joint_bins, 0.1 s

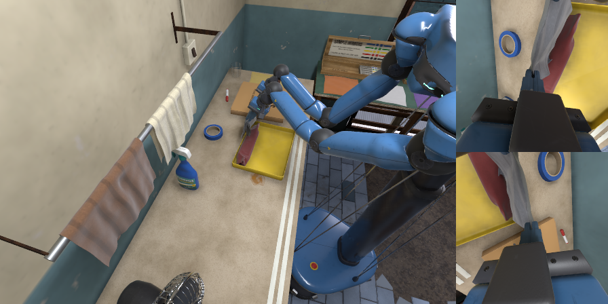R joints 22 20 104 13 -98 -101, 596 -371 1024, 47 5 -88, 88 -13 46, 3. L joints -46 47 57 -16 -80 -50, 607 -238 1027, 46 -9 -88, -88 6 -47, 4. Torso joints 742. Base. Camera 461 717 1845, 18 -64 -75, -97 -26 -1

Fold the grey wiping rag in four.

128 128 128 128 128 128 0 128 128 129 128 128 128 11 128 128 128 128
